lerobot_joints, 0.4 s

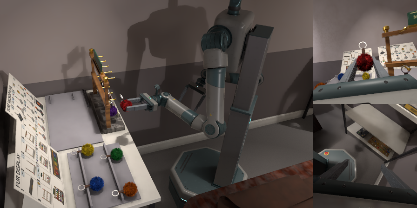R joints -32 10 -14 125 -150 69 -68, 260 -65 742, 24 54 -80, 96 -22 14, 128. L joints -19 19 -8 122 -81 -74 83, 424 504 1007, 52 84 14, 85 -52 0, 55. Torso joints 830. Base. Camera -236 1556 1828, 35 -76 -54, -90 -44 5
{"right_j1.pos": -31.9, "right_j2.pos": 9.6, "right_j3.pos": -13.8, "right_j4.pos": 125.4, "right_j5.pos": -150.4, "right_j6.pos": 69.0, "right_j7.pos": -67.8, "right_grip.pos": 100, "left_j1.pos": -19.5, "left_j2.pos": 18.7, "left_j3.pos": -7.7, "left_j4.pos": 121.9, "left_j5.pos": -80.8, "left_j6.pos": -73.9, "left_j7.pos": 83.1, "left_grip.pos": 43, "t1.pos": 829.9, "forward.pos": 0.0, "left.pos": 0.0, "turn_left.pos": 0.0}

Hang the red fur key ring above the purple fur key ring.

{"right_j1.pos": -31.9, "right_j2.pos": 9.6, "right_j3.pos": -13.8, "right_j4.pos": 125.2, "right_j5.pos": -150.3, "right_j6.pos": 68.8, "right_j7.pos": -67.9, "right_grip.pos": 100, "left_j1.pos": -8.7, "left_j2.pos": 17.2, "left_j3.pos": -20.6, "left_j4.pos": 106.0, "left_j5.pos": -107.3, "left_j6.pos": -74.3, "left_j7.pos": 97.1, "left_grip.pos": 35, "t1.pos": 830.7, "forward.pos": -0.1, "left.pos": 0.0, "turn_left.pos": 0.0}
